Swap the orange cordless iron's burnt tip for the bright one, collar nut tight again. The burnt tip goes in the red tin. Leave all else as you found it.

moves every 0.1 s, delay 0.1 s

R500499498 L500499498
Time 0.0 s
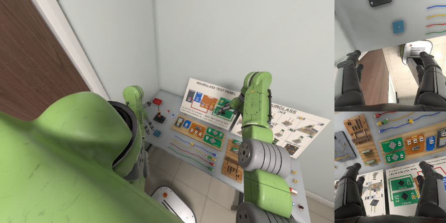C551 R598640347500600500426500567126t518426647i518574647m482574647r482426647e574592275 L466659350500600500574500433126t518574647i518426647m482426647r482574647e475622278

R500496498 L500496498
R500489498e500490501 L500490499e500491501
R500481498e500482501 L500482499e500483501
R500477498e500478501 L500477498e500479501
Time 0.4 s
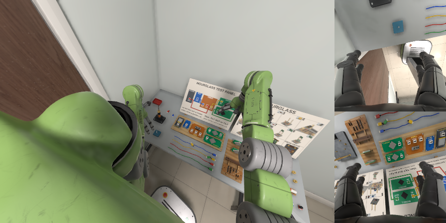C551 R598638346500600500426500567126t518426647i518574647m482574647r482426647e574592274 L466658350500600500574500433126t518574647i518426647m482426647r482574647e475622278

R500479498e500480501 L500478498e500480501
R500485498e500484501 L500485498e500485501
L500493499
hold
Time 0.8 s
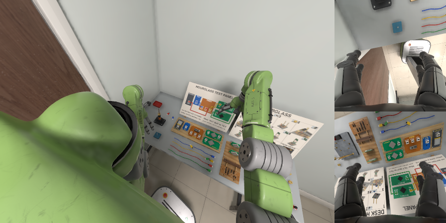C551 R598639347500600500426500567126t518426647i518574647m482574647r482426647e574591275 L466658350500600500574500433126t518574647i518426647m482426647r482574647e475622278

Re500500500 Le500500501
hold
hold
hold
hold
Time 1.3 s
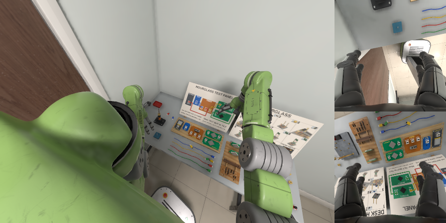C551 R598639347500600500426500567126t518426647i518574647m482574647r482426647e574591274 L466658350500600500574500433126t518574647i518426647m482426647r482574647e475621278

hold
hold
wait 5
R500500492 L503499502500507500500t500496500i500504500m500504500r500496500
R501502483 L508499507500515500500t500490500i500510500m500510500r500490500
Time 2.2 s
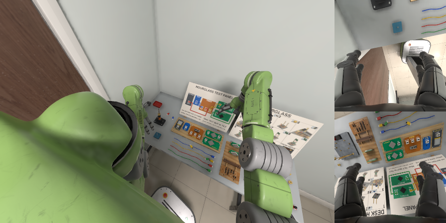C551 R598639347500600500426500567126t518426647i518574647m482574647r482426647e574591275 L466658350500600500574500433126t518574647i518426647m482426647r482574647e475621278

R503505470 L515500513500529500500t500488500i500512500m500512500r500488500
R504508457 L520500518501542500500t500490500i500511500m500511500r500489500
R505510446 L526499521501550500500t500493500i500511500m500511500r500489500
R505511439e493518452 L530499521501554500500t500494500i500511500m500511500r500489500e505499522
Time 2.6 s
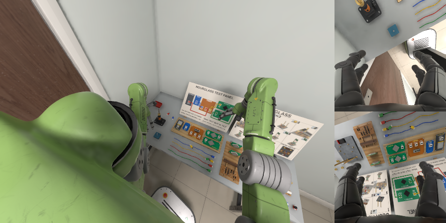C551 R599641335500600501426500567126t518426647i518574647m482574647r482426647e573598265 L472659356500600499542500409107t518562647i518438647m482438647r482562647e476620282

R505511437 L533499519501556499500t500495500i500511500m500511500r500489500e507499521
R505512437e495506473 L534500516501557499500t500494500i500511500m500511500r500489500e508499519
R505512437 L536500513501557500500t500493499i500511495m500511495r500489495
R505513436 L539500509501557500500t500492500i500511491m500511491r500489491
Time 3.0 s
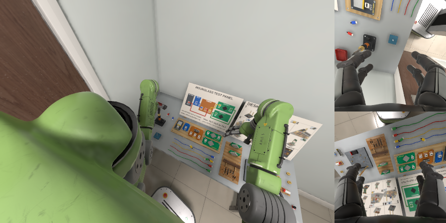C551 R601647311500600501426500567126t518426647i518574647m482574647r482426647e569608244 L485661365500600500463499407087t518555647i518451647m482451647r482549647e478620291

R506512436e487518455 L540499504501557499500t500491499i500512485m500512485r500488485e511497509
R506512438e487520460 L541500500500557499500t500491496i500512488m500512488r500488488e512498507
R505511443e486516465 L542501495500556500500t500491492i500511492m500511492r500489492
R504509451 L542500491501556500500t500491489i500510497m500510497r500490497
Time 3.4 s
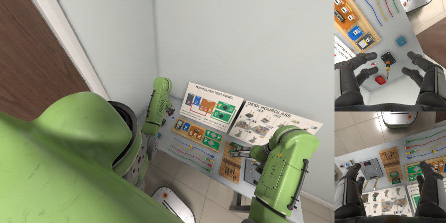C551 R603651285500600501426499567126t518426647i518574647m482574647r482426647e563615224 L502659367500600500406499466060t518544645i518467633m482467633r482533633e483616296

R503507464 L542501484501556499500t500488488i500504499m500504499r500497499
R501505477e496499492 L542501480500557499500t500490492i500504500m500504500r500496500e511507495
R500502489e498502496 L541501475500557499500t500492495
R500501496e500501499 L540501472500556500500t500494498
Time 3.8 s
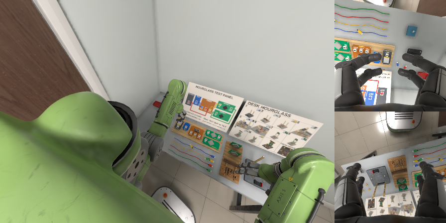C551 R604653269500600501426500567126t518426647i518574647m482574647r482426647e558618214 L520660362499600500412499547039t518530632i518475631m482475631r482525631e488615294

L539501469500556500500t500501502r500499500
L537501468499556500500t500497500
L535502467499556500500
L533501468500557499500
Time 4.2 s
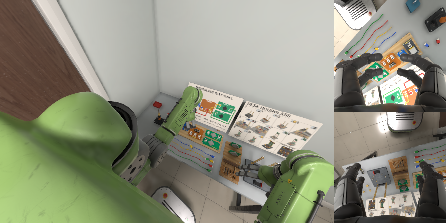C551 R604655268500600500426500567126t518426647i518574647m482574647r482426647e557619213 L537662349499600500475499597034t518527632i518477631m482477631r482523631e491614289

L532501468500557499500
L529501468499556500500
L526500471499552500500
L522501475499546499500
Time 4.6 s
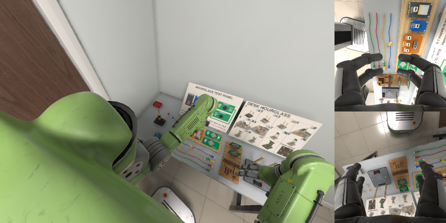C551 R604655268500600500426500567126t518426647i518574647m482574647r482426647e558619214 L551662336499600501556500583030t518523630i518477631m482477631r482523631e494613286

L516501482500534499500
L509500489500522499500
L503499495500510499500
Le505523504
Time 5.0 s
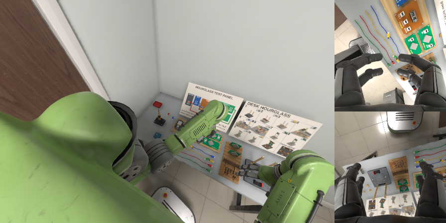C551 R604655268500600500426500567126t518426647i518574647m482574647r482426647e557619214 L558663328499600501590500544030t518523630i518477631m482477631r482523631e496613284

Le506523503
Le506523504
Le506522504
Le506522504
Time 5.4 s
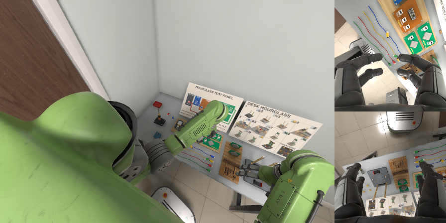C551 R604655268500600500426500567126t518426647i518574647m482574647r482426647e557619214 L558663328500600501591500542030t518523630i518477631m482477631r482523631e496613284

L499499499
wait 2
R499499499 L499499499
B503506505
B508517515
B514530525
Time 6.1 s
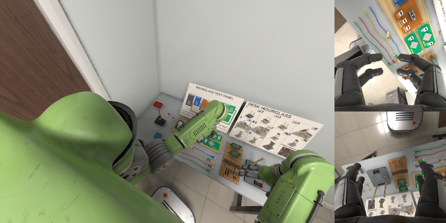C550 R604655269500600500426500567126t518426647i518574647m482574647r482426647e557619214 L558662328500600501591500542030t518523630i518477631m482477631r482523631e495613285

B519541534
B523550541
B525556546
B526558548
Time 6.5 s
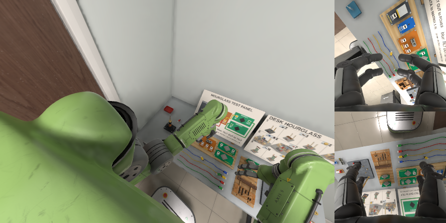C551 R603655269500600500425500567126t518426647i518574647m482574647r482426647e558619211 L557663329500600501591500542030t518523630i518477631m482477631r482523631e497613282

B525558549
B524554546
B521548541
B518539533
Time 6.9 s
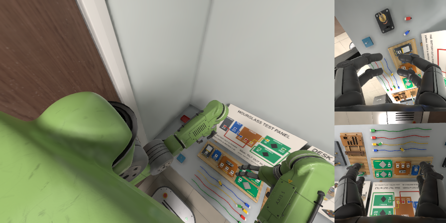C551 R604654268500600499426500567126t518426647i518574647m482574647r482426647e558619208 L558663327500600500591500542030t518523630i518477631m482477631r482523631e497613280

B513529524
B508516514
R502500495
hold
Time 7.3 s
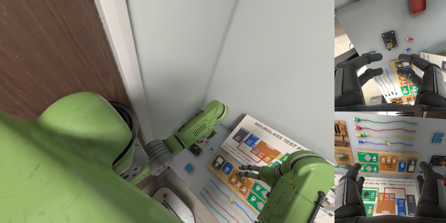C551 R605654267500600499426501567126t518426647i518574647m482574647r482426647e559619210 L559663326501600500591500542030t518523630i518477631m482477631r482523631e497612281

hold
hold
hold
hold
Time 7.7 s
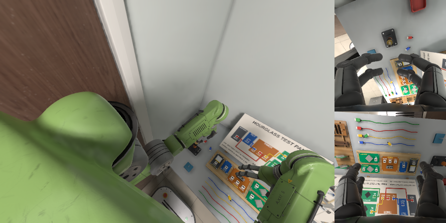C551 R604655269500600500426500567126t518426647i518574647m482574647r482426647e557619215 L558662328500600501591500542030t518523630i518477631m482477631r482523631e495613285

hold
hold
hold
hold
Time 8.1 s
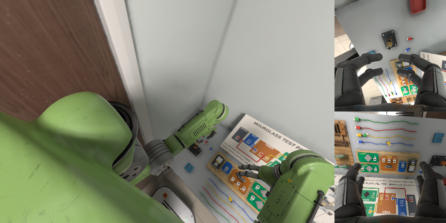C551 R604654268500600500426500567126t518426647i518574647m482574647r482426647e558619213 L558663327500600500591500542030t518523630i518477631m482477631r482523631e496613283

L498502498500507500500
Re501499501 L497506499500516500500e499508499
Re500498501 L494511499500529500500e497516499
Re500498500 L491515498500541500500e495520498
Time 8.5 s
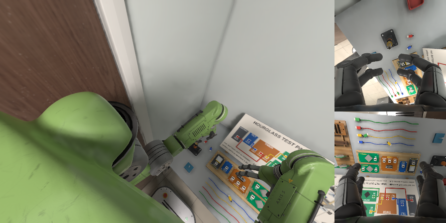C551 R604654268500600500426500567126t518426647i518574647m482574647r482426647e557618214 L558664328500600501596500527030t518523630i518477631m482477631r482523631e495613284

Re500498500 L490518499500548500500e494518497
L490521500500551500500e494512497
L491522502500553500500e495510498
L492523503500553500500e496508498
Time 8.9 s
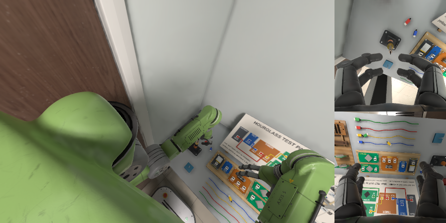C551 R604654268500600500426500567126t518426647i518574647m482574647r482426647e557617213 L554672327500600500591500458030t518523630i518477631m482477631r482523631e493620282

L494524505501552500500e497505499
L495525506501550500500e498503500
L496522505500542500500e499501501
L497519504500531500500e500501501
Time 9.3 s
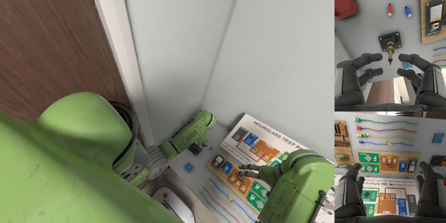C551 R604654268500600500426500567126t518426647i518574647m482574647r482426647e557618213 L552681330500600500545500411030t518523630i518477631m482477631r482523631e491623282

L498515502500520500500
L499513501500512499500
L499510500501506499500
L499509500
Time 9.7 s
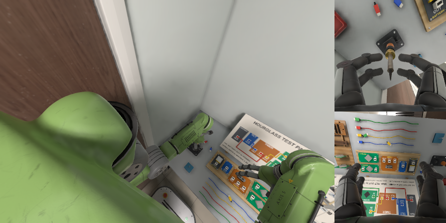C551 R604654268500600500426500567126t518426647i518574647m482574647r482426647e557618213 L551690331500600500511500401030t518523630i518477631m482477631r482523631e491624283

L499506499
L500501500500500500500
hold
hold
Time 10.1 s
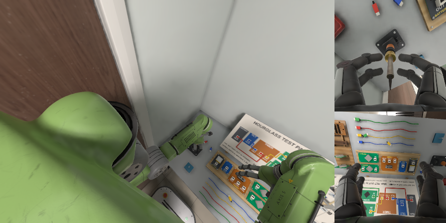C551 R604654268500600500426500567126t518426647i518574647m482574647r482426647e557618213 L551692331500600500510500401030t518523630i518477631m482477631r482523631e491625283

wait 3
L498501499t500496500i500504500m500504500r500496500
L498502499t500497499i500506498m500506498r500494498
Lt500499500i500502500m500502500r500498500
Lt500497500i500505500m500505500r500495500
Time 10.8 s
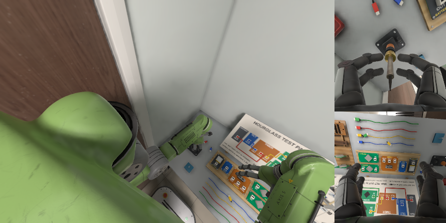C551 R604654268500600500426500567126t518426647i518574647m482574647r482426647e557618213 L551692331500600500510500401025t518521630i518480630m482480630r482521630e491625282

Li500504501m500504501r500496501
Lt500496500
Lt500496500i500499500m500505500r500495500
Lt500496500i500499500m500505500r500495500
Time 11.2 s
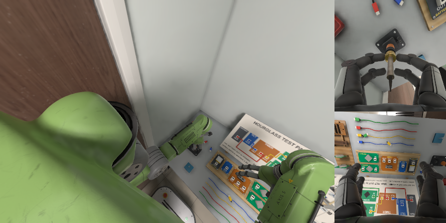C551 R604654268500600500426500567126t518426647i518574647m482574647r482426647e557618213 L551692331500600500510500401019t518518630i518483631m482484631r482516631e491625282

Lt500501500m500505500r500495500
Lm500505500r500495500
Lm500505500r500495500
Lt500501500m500505500r500495500
